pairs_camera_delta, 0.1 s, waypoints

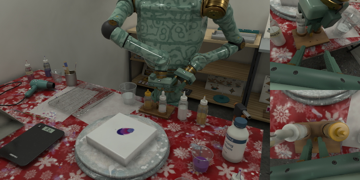R 118 53 1092, -6 97 22, -95 -13 29, 18. L 202 -5 1147, -68 72 -9, -52 -39 76, 54. Base. Camera 623, -2 -88 -47

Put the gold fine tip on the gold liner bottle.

R: position x=+1 y=+21 z=+11 rotation rx=-0.1 ry=-0.4 rz=-0.2 | L: position x=+0 y=+0 z=+0 rotation rx=+0.2 ry=-0.7 rz=+0.0 | base forward=+0 left=+0 turn_left=+0.0
